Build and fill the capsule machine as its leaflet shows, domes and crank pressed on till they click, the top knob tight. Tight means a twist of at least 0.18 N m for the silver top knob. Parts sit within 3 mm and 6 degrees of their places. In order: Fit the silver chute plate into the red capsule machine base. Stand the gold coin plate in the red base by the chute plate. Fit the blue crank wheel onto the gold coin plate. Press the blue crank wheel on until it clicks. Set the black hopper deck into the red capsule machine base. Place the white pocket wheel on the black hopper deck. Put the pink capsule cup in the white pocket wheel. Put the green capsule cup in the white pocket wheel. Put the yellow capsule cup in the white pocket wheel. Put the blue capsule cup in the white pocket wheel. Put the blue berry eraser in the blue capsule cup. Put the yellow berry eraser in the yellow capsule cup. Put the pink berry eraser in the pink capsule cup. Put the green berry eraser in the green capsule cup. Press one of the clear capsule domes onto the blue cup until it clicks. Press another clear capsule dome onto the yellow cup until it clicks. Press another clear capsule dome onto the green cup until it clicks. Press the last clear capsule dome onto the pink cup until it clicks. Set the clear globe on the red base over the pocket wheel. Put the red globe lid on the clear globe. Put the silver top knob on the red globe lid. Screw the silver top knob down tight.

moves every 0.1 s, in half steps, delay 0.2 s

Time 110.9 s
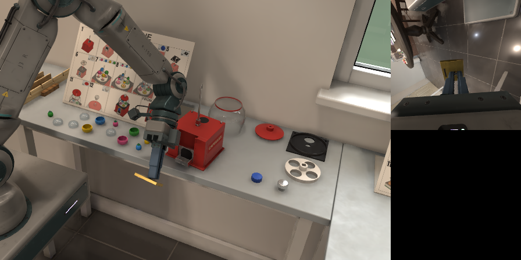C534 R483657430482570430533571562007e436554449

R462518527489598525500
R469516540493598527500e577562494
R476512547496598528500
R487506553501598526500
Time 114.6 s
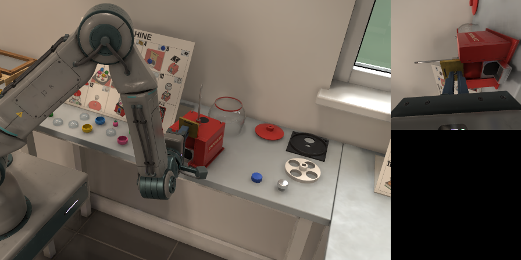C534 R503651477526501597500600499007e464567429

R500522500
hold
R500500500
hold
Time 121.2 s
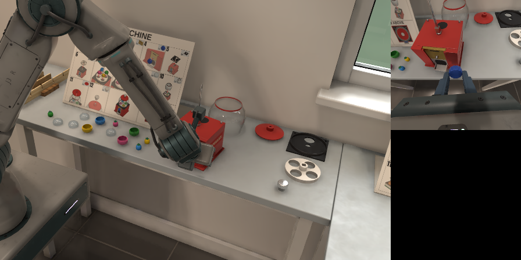C534 R510659459525566570594500467029e443549416

R484514546528518483500
R501508540515510492500
R505502525506504497500
hold
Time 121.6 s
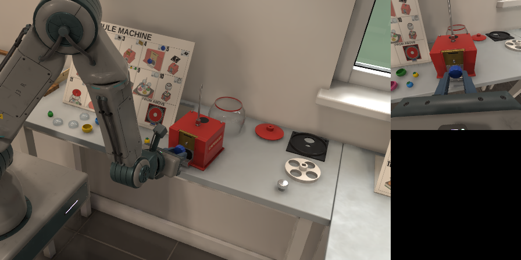C534 R500662467546537580587500450029e452555412

hold
R508502513
R515502522
R514502520
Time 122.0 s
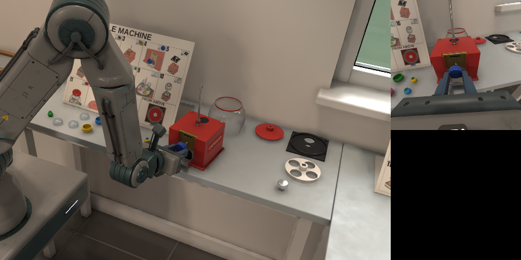C534 R500662470548535581586500449029e454556414

hold
hold
hold
hold
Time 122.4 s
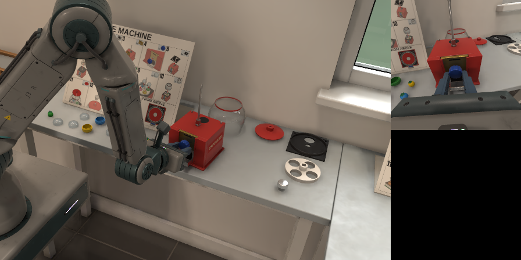C534 R502663473548535581586500449029e455557415

hold
R501500504
R505500509
R507500511
R507500511
R505500511
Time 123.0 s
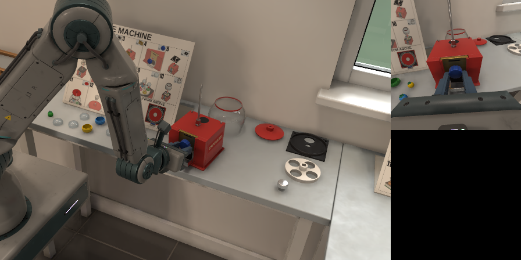C534 R503662474548534581586500449029e455557416

R500500500
hold
hold
hold
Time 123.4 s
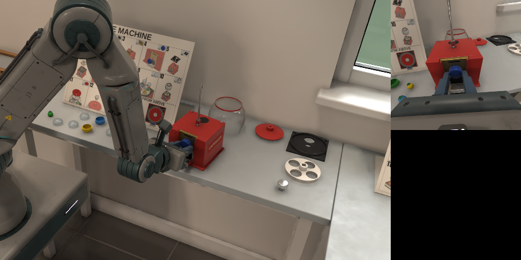C534 R504662474548535581586500449029e455557416

hold
hold
R500500500500500500510
R500500500500500500506
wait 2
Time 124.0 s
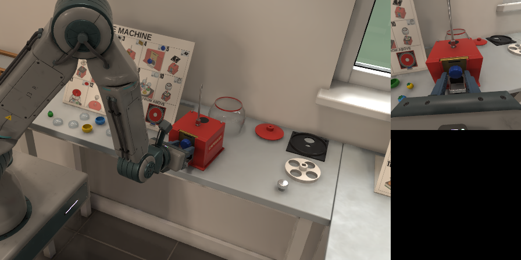C534 R504663474548535581586500449038e456557416

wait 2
R487496478498496500500
R471490460496488499500
R458470464490466497500
R451450488485442492500
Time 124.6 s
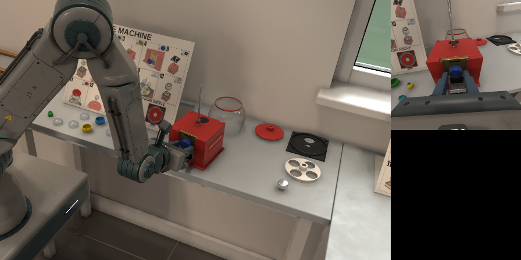C534 R503662473547535581586500450035e455557415

R450438516478422485500
R451436536476412481500
R456442557479404477500
R461452566483406474500
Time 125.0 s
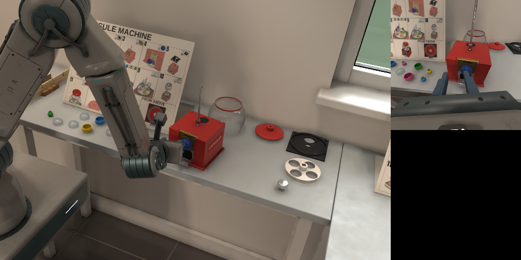C534 R493654470519542589598492483035e445550411

R468466562489418474500
R476478549495436479500
R486490528499464490500
R495496509501486496500
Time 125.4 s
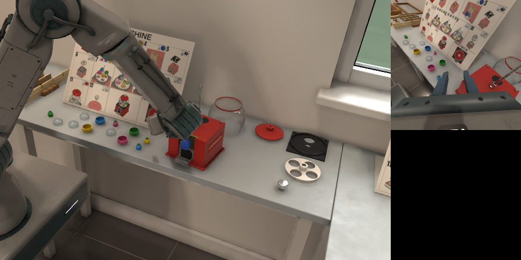C534 R486644482473554580586477545035e444549416

hold
R500498500
B501500500
B509500499
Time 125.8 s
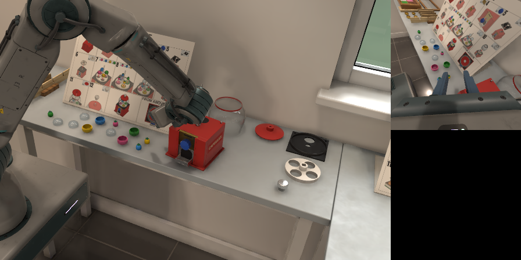C534 R484642486463556574576473559035e445550419

B523500497
B539500495
B552500493
B558499492
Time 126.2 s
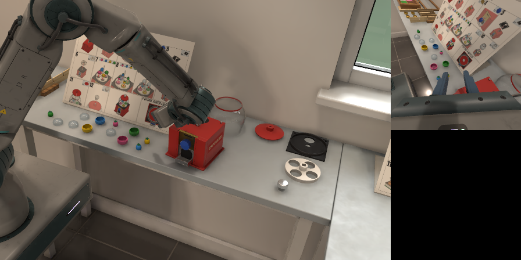C534 R487642484463556574576473559035e449550417

B557499492
B550499493
B538500497
B522500499
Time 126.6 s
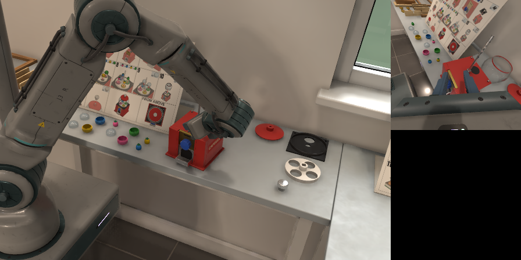C534 R510643474465556575578473557035e469550408

hold
hold
hold
hold
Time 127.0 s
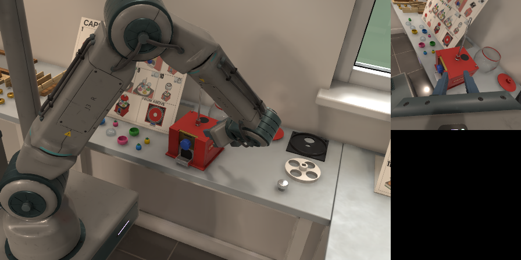C534 R521643469465556575578473557035e480550403

hold
hold
R496500501501484494500
R491502505502466488540
